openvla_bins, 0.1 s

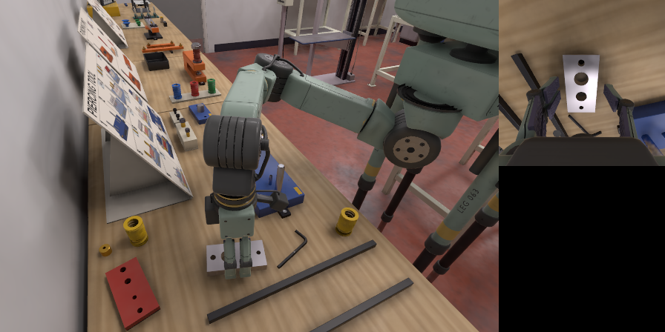R -26 158 504, -2 77 64, -13 -63 76, 76. Base. Camera 477, 3 -77 -64

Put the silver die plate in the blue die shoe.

128 130 130 128 128 128 161 128 128 128
